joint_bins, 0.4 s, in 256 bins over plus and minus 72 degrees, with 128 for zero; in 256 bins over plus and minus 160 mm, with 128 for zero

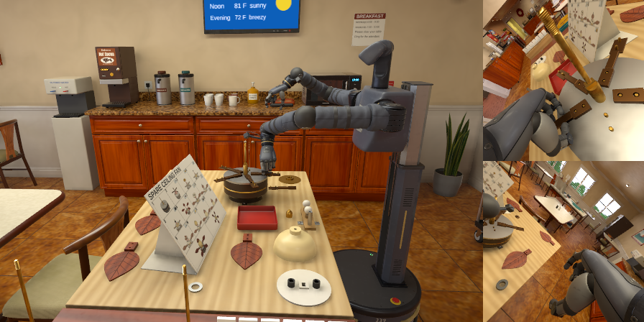R joints 80 75 -53 117 79 -75 28, 513 -321 1124, 14 3 -99, 96 22 14, 44, tips 15 5 123, 15 85 121, 6 43 75, -10 40 66, -22 39 60. L joints 92 4 -113 69 84 -103 154, 565 84 871, 0 0 -100, 0 -100 0, 8, tips 18 -30 107, 18 -62 108, 7 -45 63, -10 -42 56, -22 -42 51. Torso joints 672. Base. Camera 568 1567 1437, 7 -95 -32, -100 -7 -1

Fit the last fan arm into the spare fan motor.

114 121 121 134 131 145 109 57 129 139 119 129 120 122 128 128 128 128 128 128 128 128 128 145 145 127 158 124 129 114 46 127 132 127 127 123 128 128 128 134 128 130 133 128 129 131 127 128 128 128
